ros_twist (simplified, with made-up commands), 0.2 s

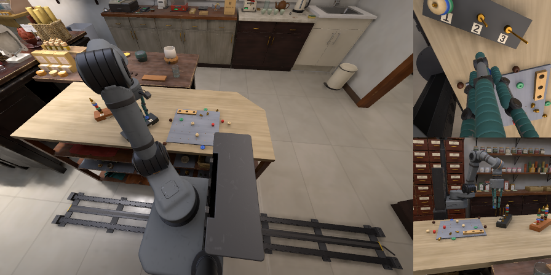R 338 -398 128, 0 -1 -100, 50 -87 1, 28. Camera -53 96 661, 6 -59 -81, -100 -10 0

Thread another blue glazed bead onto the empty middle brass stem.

twist: {linear: {x: 0.158, y: -0.032, z: 0.156}, angular: {x: 0.00, y: 0.00, z: 0.00}}
gripper: {position: 0.021}
